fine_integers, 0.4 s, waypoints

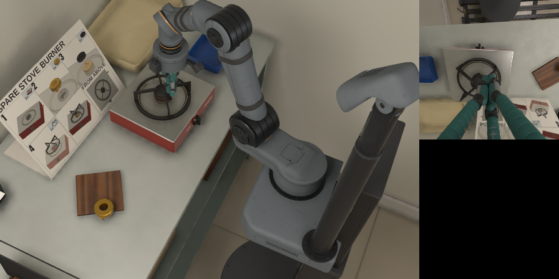R 513 -148 202, 0 0 -100, -63 78 0, 2. Base. Camera 3 835 1608, 20 -52 -83, -91 -41 4
51322,-14795,20223,-10526,29596,46,197,0,0,0

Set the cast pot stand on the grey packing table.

52797,-18274,18858,-10537,29597,54,3115,1,-2,1
